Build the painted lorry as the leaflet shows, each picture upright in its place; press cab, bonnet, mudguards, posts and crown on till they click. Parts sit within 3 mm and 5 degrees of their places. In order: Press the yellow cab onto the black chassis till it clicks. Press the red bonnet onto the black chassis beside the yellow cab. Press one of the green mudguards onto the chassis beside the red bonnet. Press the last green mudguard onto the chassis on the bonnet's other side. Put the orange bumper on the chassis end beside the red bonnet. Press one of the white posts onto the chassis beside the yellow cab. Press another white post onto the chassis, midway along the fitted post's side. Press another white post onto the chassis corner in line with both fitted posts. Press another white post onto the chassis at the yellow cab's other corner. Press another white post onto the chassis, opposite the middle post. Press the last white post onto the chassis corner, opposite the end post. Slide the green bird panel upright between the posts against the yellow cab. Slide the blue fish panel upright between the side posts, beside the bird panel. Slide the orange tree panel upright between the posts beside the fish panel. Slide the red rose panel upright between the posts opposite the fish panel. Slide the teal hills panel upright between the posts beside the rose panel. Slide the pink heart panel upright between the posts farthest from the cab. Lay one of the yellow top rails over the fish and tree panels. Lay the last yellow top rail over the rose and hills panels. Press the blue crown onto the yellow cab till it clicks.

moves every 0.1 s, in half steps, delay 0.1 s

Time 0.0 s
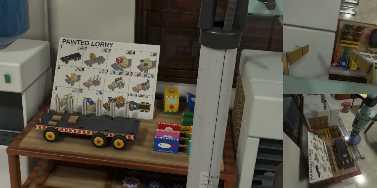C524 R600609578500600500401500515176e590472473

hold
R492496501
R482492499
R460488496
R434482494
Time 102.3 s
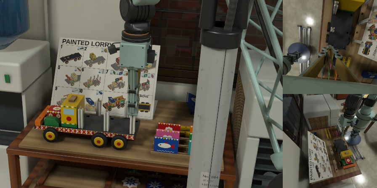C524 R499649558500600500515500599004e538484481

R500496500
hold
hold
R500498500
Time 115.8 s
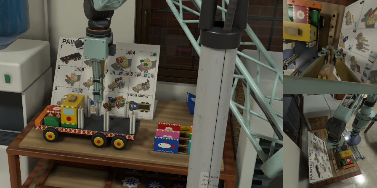C524 R466660606500600500515500599005e517524513

hold
hold
R500500500
R500492500
R500478500
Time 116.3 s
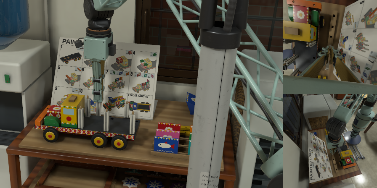C524 R466660606500600500515500599004e517524513

R500454498
R505440491
R519442471
R532452450
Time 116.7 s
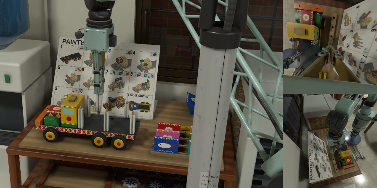C524 R466650604499600501515499599004e518519510

R541460433
R543466430
R540474435
R535482447
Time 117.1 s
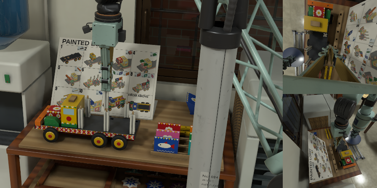C524 R475642590499600502515498599004e525503498

R524500465
R513516480
R505522493
R502514498
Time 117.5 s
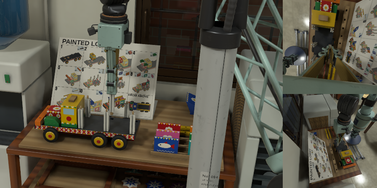C524 R480642583499600501515500599004e528497493

R500506500
hold
hold
R500502500
hold
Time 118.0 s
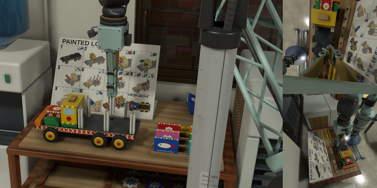C524 R480644583500600500515500599004e528498494

hold
hold
R500502502
R500506502
R500512500
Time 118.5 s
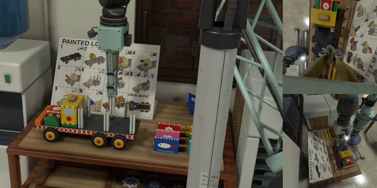C524 R480644583500600500515500599004e528498494

R500516500
R500518500
R500520500
R500516500
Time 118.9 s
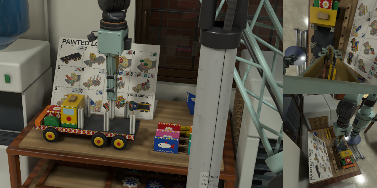C524 R480648583500600500515500599004e527500496

R500512500
R500516500
R500522500
R500524500
hold
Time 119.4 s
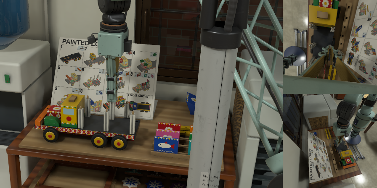C524 R480649583500600500515500599004e527500496

R500516500
R500508500
R500502500
R500496500
R500494500
hold
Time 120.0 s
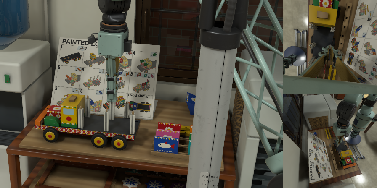C524 R480649583500600500515500599004e527500496

hold
R500496500
R500498500500502500510
R500498500500502500507
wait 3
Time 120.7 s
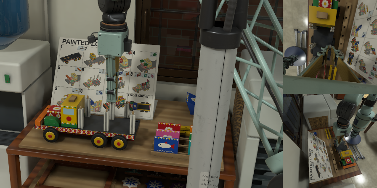C524 R480649583500600500516500599013e527500496

R500492500
R502482500
R507478507
R513482518
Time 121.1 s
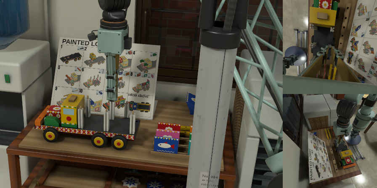C524 R480646584500600500516500599013e527499495

R526490539
R538496554
R545500562
R541502559
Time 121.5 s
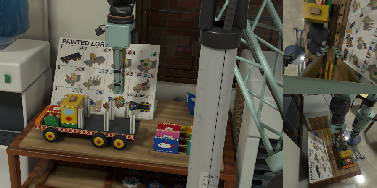C524 R486644593500600500516500599013e531501499

R533518546
R522536530
R510540514502498498500
R501536504
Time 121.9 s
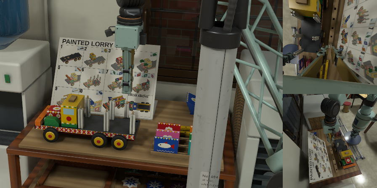C524 R493649601499600499516501599013e534507506

R498524500
R498514498
hold
R500502500
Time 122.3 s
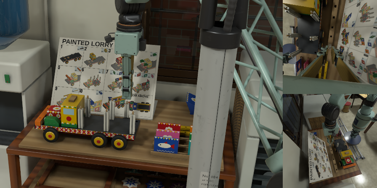C524 R493653601500600500515500599013e533509508

hold
hold
R500506500
R500514500
R500524500
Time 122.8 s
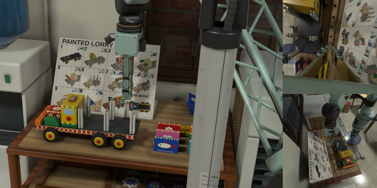C524 R493654602500600500515500599013e533509508

R500528500
R500524500
R500516500
hold
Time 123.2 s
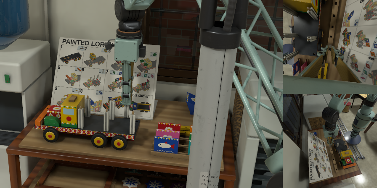C524 R493660602500600500515500599013e532512510

hold
R500502500
R500502500500500500494
R500502500500500500494
R500502500500500500487
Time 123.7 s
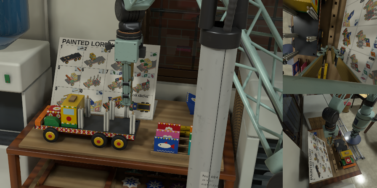C524 R493660602500600500515500599012e532512510

hold
hold
hold
hold
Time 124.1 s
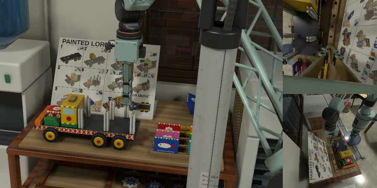C524 R493660602500600500515500599004e532512510

hold
R500494500
R500482500
R501460496
R504438488
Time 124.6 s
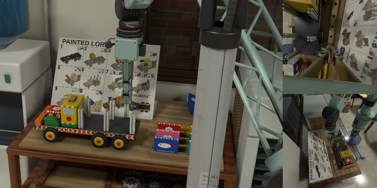C524 R493657602500600500515500599004e532511510

R513432468
R526442439
R532456424
R532466426
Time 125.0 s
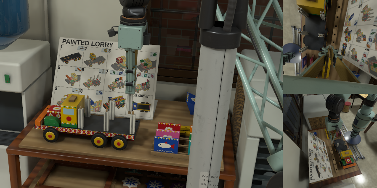C524 R497644592499600502515498599004e536500500

R526482439
R519502456
R510516477
R503518492
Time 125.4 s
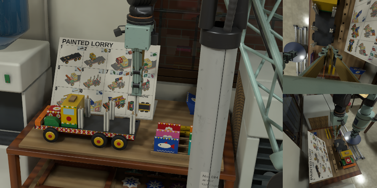C524 R502642580500600501515499599004e541490490

R500512500
hold
hold
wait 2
R500502500
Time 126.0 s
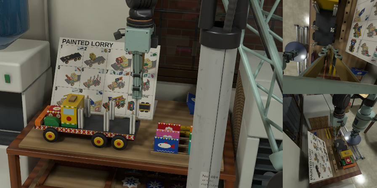C524 R502644580500600500515500599004e540491491

hold
hold
hold
R500502500502502500500
R502506498
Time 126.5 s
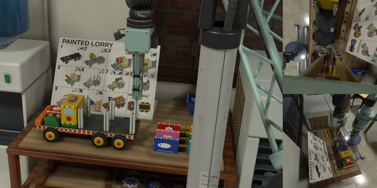C524 R502644580500600500516500599004e540491491

R500512498
R500516500
R500520502
R500520500
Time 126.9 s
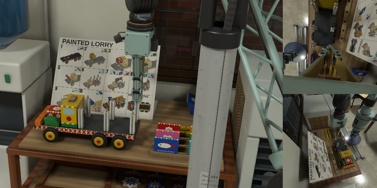C524 R502647580500600501516499599004e540491492

R500516500
R500510500
R500516500
R500524500
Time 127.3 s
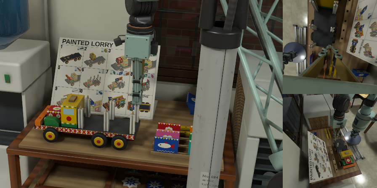C524 R502649580500600501516499599004e539493493

R500524500
hold
R500516500
R500508500
R500502500
R500496500
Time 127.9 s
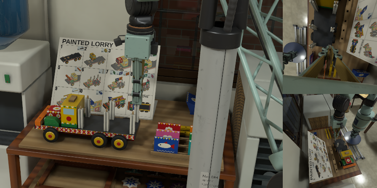C524 R502649580500600501516499599004e539493493

R500494500
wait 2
R500498500
R500500500500500500510
R500498500500500500507
hold
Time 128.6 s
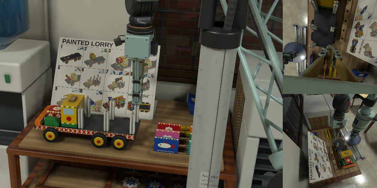C524 R502649580500600501516499599006e539493493

hold
R500500500
R500490498
R502480498
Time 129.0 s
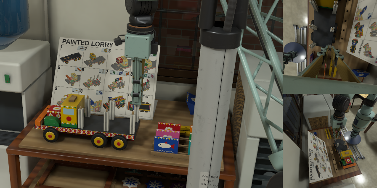C524 R502649580500600501516499599013e539492493

R511478494
R526488490500500500507
R550498479
R569504470
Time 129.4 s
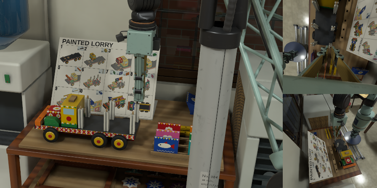C524 R505645578500600501516499599013e541490490

R585512461
R591518460
R593520460
R594524458
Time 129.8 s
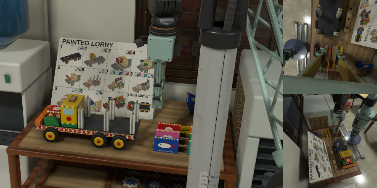C524 R522647571499600502516499599020e551484486

R592528458
R589530459
R582532464
R576530467
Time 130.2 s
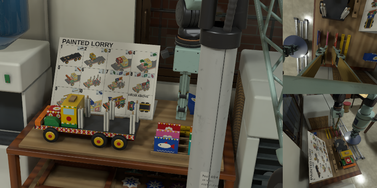C524 R542654562498600502516499599020e561480484

R559526475
R541518482
R524512490
R513508494
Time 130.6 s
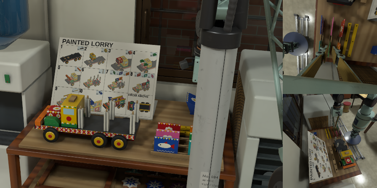C524 R556659556499600501516499599020e568480485

hold
hold
hold
R502512500498498500500
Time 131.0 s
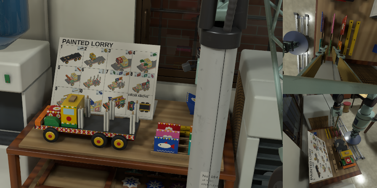C524 R557660555500600501516499599020e568480485

R504524501
R502528502
R500522500
R500512500
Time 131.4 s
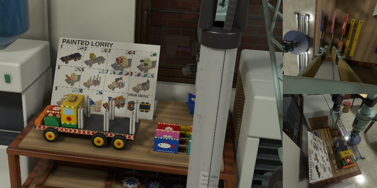C524 R558664555500600500515500599020e568483489

hold
hold
R500500500500500500480
hold
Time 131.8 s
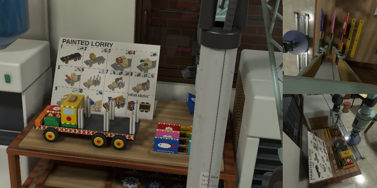C524 R558666555500600500515500599020e568483490

hold
hold
hold
hold
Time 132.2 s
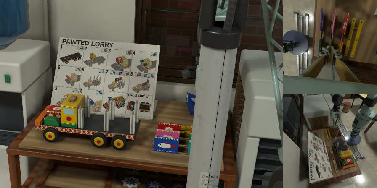C524 R558666555500600500515500599003e568483490

R500492500
R500480500
R498460498
R492440499500498500500
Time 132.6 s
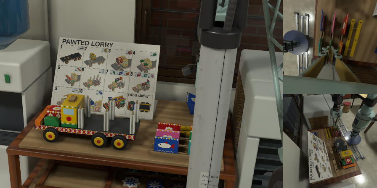C524 R558663555500600500515500599003e568482488

R475432494500490500500
R445438487498478498500
R422448484498468498500
R412452480498464500500
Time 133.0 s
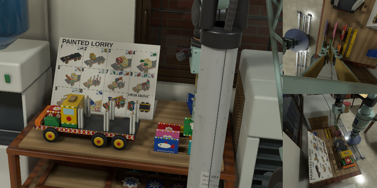C524 R550649553500600501504499600003e566476478

R410452480498464502500
R406454479497464504500
R407456484497464504500
R409458488497462504500
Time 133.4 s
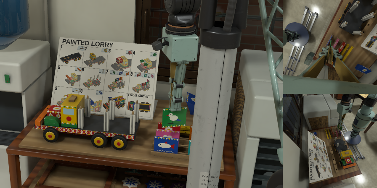C524 R528637548502600501473499596003e556471467

R410464494497462504500
R411470500497462504500
R412472507497462504500
R415476513498464502500
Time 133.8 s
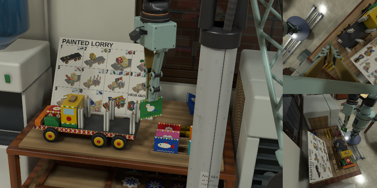C524 R511630548501600501450500587003e550471464

R416480521500464502500
R415484527499462504500
R418486532499462504500
R420492536502464502500
